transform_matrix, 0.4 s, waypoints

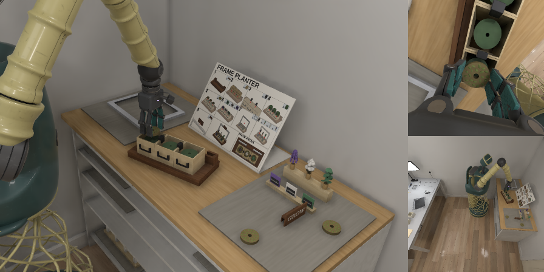R 526 119 132, 0 0 -100, -77 -64 0, 54. Base. Camera 260 -1174 915, 29 80 -53, 95 -32 4
matrix: 0.643 -0.765 -0.003 0.526 -0.765 -0.643 -0.002 0.119 0.000 0.004 -1.000 0.132; gripper: 0.054
base: 0.000 0.000 0.000

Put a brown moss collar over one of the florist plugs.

matrix: 0.650 -0.760 -0.007 0.526 -0.760 -0.650 0.005 0.119 -0.009 0.002 -1.000 0.120; gripper: 0.044
